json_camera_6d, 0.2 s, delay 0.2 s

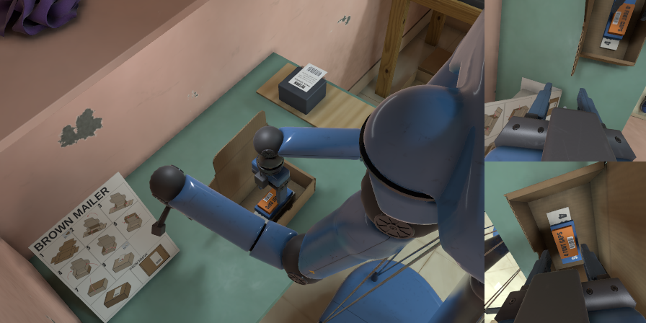R 83 82 1284, 9 58 81, -70 -54 46, 60. L -135 117 1168, 8 32 94, 79 56 -26, 52. Base. Camera 1195, -10 -58 -81
{"right": {"position": [0.083, 0.082, 1.284], "rotation": [-0.708, 0.608, -0.359, -0.701, -0.543, 0.463], "gripper": 0.060}, "left": {"position": [-0.135, 0.117, 1.168], "rotation": [0.608, -0.766, 0.206, 0.789, 0.556, -0.260], "gripper": 0.052}, "base": [0.000, 0.000, 0.000]}

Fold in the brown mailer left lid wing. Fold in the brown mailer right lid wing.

{"right": {"position": [0.122, 0.035, 1.247], "rotation": [-0.984, 0.144, -0.106, -0.179, -0.813, 0.554], "gripper": 0.057}, "left": {"position": [-0.135, 0.117, 1.167], "rotation": [0.608, -0.766, 0.207, 0.789, 0.556, -0.260], "gripper": 0.052}, "base": [0.000, 0.000, 0.000]}
